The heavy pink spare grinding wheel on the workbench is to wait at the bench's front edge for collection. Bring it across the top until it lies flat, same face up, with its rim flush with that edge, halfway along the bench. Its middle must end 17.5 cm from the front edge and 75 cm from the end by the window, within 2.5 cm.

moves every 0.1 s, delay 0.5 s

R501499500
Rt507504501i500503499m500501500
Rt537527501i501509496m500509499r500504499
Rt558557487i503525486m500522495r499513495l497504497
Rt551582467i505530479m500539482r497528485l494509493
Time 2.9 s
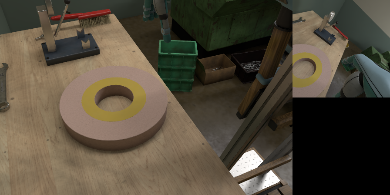C543 R506588408500600500461500592096t515488623i521606624m504606625r487607622l472604602e598519436

Rt511588453i505530475m500536479r496531480l490516486
Rt486562463i503516485r496522484l491516485
Ri501505495r498509492l494508492
Rt491509494i500498501m501500499l497503496
Rt496503499i499481511m501489508r500496503l499500499
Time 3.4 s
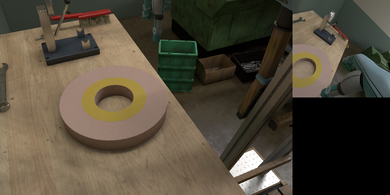C543 R506588408500600500461500592089t551511624i522615620m504616624r487612620l471605602e598519436

Rt501499502i497459510m501463516r502477513l501492504
Rt503496503i497449501m500448509r503453512l504473508
Rt502496503i498462492m500450498r503448503l506458502
Rt502497502m500469493r502462494l505464495
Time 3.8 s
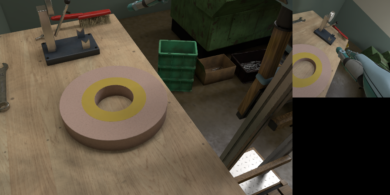C543 R506588408500600500461500592033t563598577i526641601m504652604r483642601l462619590e598519436

Rt502499500i500494496r501483494
Rt502499500m500494498r500494496l501494497
Rm500498499r500497498l501497498
hold
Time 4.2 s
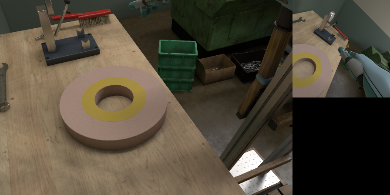C543 R506588408500600500461500592000t562599578i524599613m505616619r485618614l463607598e598519436

Rr500499499l500498498e497501504
hold
R500501500e493501508
R492511497501496502500e490503505
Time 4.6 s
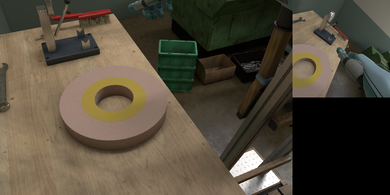C543 R506588408500600500461500592000t564596579i523581605m505585612r487580608l468571593e598519436

R483523494502492504500
R474537491503488505500
R470545490503486507500
R470552490503484508500
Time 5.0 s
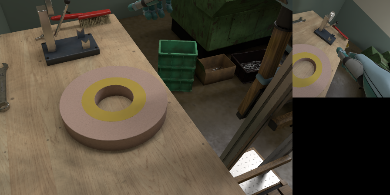C543 R506588408500600500461500592000t565596579i523581605m505584611r487578606l469569591e598519437

R471555490503483509500
R474557491503483509500
R476558492503483509500
R479559494502483509500
